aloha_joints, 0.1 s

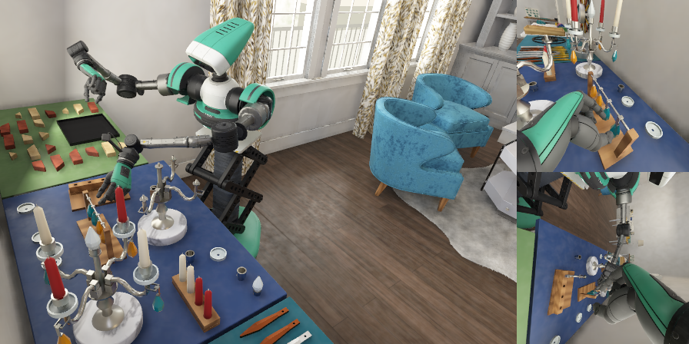R joints 66 62 -15 94 117 -97 -93, 500 -301 319, 58 27 -77, -40 92 2, 14, tips 15 26 124, 15 67 126, 6 43 74, -10 41 66, -21 39 59. L joints 97 13 -96 69 34 -74 145, 738 34 122, 61 -32 -73, -47 -88 -1, 15, tips 15 -25 125, 16 -68 126, 6 -43 74, -10 -40 66, -21 -39 59. Torso joints 200. Base. Camera 1303 982 891, -73 -43 -52, -56 83 9
[1.699, 0.234, -1.682, 1.199, 0.597, -1.286, 2.529, 0.16, 0.015, -0.025, 0.125, 0.016, -0.068, 0.126, 0.006, -0.043, 0.074, -0.010, -0.040, 0.066, -0.021, -0.039, 0.059, 1.150, 1.090, -0.258, 1.636, 2.038, -1.692, -1.617, 0.14, 0.015, 0.026, 0.124, 0.015, 0.067, 0.126, 0.006, 0.043, 0.074, -0.010, 0.041, 0.066, -0.021, 0.039, 0.059, 0.200, 0.000, 0.000, 0.000]

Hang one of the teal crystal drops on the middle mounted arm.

[1.686, 0.220, -1.682, 1.173, 0.585, -1.271, 2.541, 0.16, 0.015, -0.026, 0.125, 0.016, -0.068, 0.125, 0.006, -0.044, 0.075, -0.010, -0.040, 0.065, -0.021, -0.039, 0.059, 1.150, 1.090, -0.258, 1.636, 2.039, -1.692, -1.618, 0.14, 0.014, 0.026, 0.124, 0.015, 0.066, 0.126, 0.006, 0.044, 0.074, -0.010, 0.041, 0.066, -0.021, 0.039, 0.059, 0.200, 0.000, 0.000, 0.000]
